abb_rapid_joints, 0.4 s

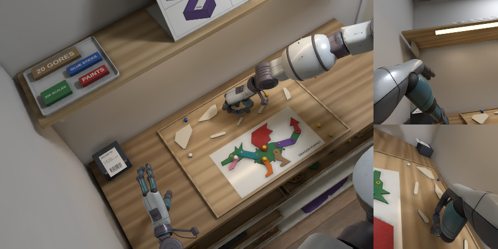R joints 101 47 -120 93 79 -23 14, 735 -203 33, 1 1 -100, 77 63 1, 3, tips 24 40 133, 27 73 136, 9 54 86. L joints 5 32 0 112 -69 11 125, 662 269 170, 74 -54 -40, -52 -9 -85, 119, tips 22 14 152, 30 -130 154, 6 -130 154. Torso joints 555. Base. Camera 26 432 1402, 50 -27 -83, -65 -74 -16
T_ROB_R: MoveAbsJ [100.8,47.4,-120.5,92.9,78.7,-23.0,14.5], vmax, fine, tool0;
T_ROB_R: g_MoveTo 3.1;
T_ROB_R: Set_thumb [24.0,40.0,133.1];
T_ROB_R: Set_index [26.8,72.5,135.5];
T_ROB_R: Set_middle [8.8,54.4,85.7];
T_ROB_L: MoveAbsJ [4.7,32.1,0.0,112.1,-68.8,10.7,125.0], vmax, fine, tool0;
T_ROB_L: g_MoveTo 119.0;
T_ROB_L: Set_thumb [21.5,13.6,151.9];
T_ROB_L: Set_index [29.9,-129.6,153.6];
T_ROB_L: Set_middle [5.8,-130.2,154.5];
Set_torso [555.3];
Set_base [0.0,0.0,0.0];

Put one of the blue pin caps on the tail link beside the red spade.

T_ROB_R: MoveAbsJ [102.0,58.5,-120.0,107.7,60.0,-28.5,32.7], vmax, fine, tool0;
T_ROB_R: g_MoveTo 0.0;
T_ROB_R: Set_thumb [24.3,42.2,132.4];
T_ROB_R: Set_index [27.2,70.3,134.9];
T_ROB_R: Set_middle [8.7,54.9,85.5];
T_ROB_L: MoveAbsJ [4.7,32.1,-0.1,112.0,-68.8,10.7,125.0], vmax, fine, tool0;
T_ROB_L: Set_middle [5.8,-130.1,154.5];
Set_base [-0.1,0.0,0.0];
